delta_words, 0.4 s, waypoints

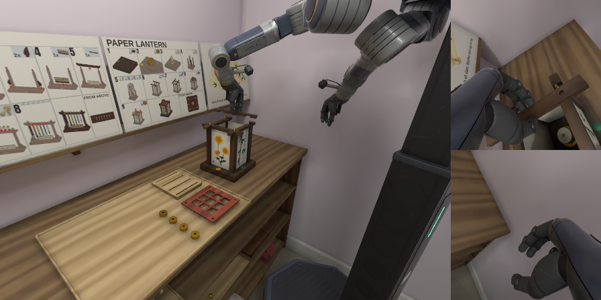R 458 280 948, 0 100 0, 3 0 100, 34, tips 15 23 125, 24 71 126, 6 71 125, -10 40 67, -21 39 60. L 48 233 906, 0 100 -1, -49 -1 -87, 16, tips 15 -31 124, 23 -62 126, 6 -62 125, -10 -43 56, -22 -42 51. Base. Camera 498, 1 41 91, 100 -3 0

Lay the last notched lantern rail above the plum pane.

R down 1 open 1t500500500i500500500m500500500r500501499l500500500 L right 15 down 18 away 39 cw 6 close 15t501492498i500504499m500504499r500500500l500500500 B500500500
